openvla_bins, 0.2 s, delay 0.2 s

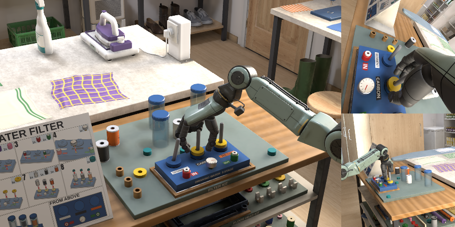R 84 101 1522, 0 87 50, -100 -3 5, 46, tips 19 23 149, 31 88 150, 8 89 150, -13 49 76. Base. Camera 927, 0 -87 -49

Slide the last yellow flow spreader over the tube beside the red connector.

121 102 111 127 135 131 104 128 128 128 128 129 128 128 129 128 128 128 129 128 128 128
